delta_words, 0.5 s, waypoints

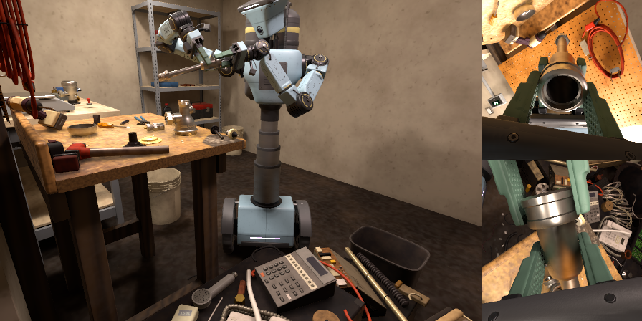R -136 -14 1149, 54 80 -28, 28 -48 -83, 37. L -97 -28 1171, -87 24 -44, 20 -64 -74, 47. Camera 1154, 0 32 95, 100 -1 0

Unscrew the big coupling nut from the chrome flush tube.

R right 1 up 2 near 1 tipaway 0 close 37 L down 1 away 1 tipaway 9 ccw 2 tipleft 5 open 21
